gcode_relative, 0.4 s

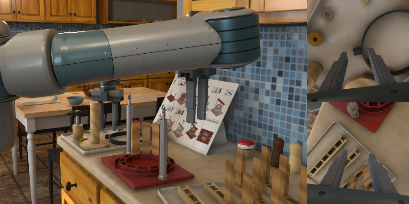R 601 -163 217, 0 0 -100, 94 35 0, 46. L 597 433 53, 0 0 -100, 70 -71 0, 46. Base. Camera -26 -955 443, 51 84 -18, 85 -52 1

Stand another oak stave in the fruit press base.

T1 G91 G1 X-3.8 Y-99.9 Z-34.6 A-0.2 B0.3 C-22.8 S46.0
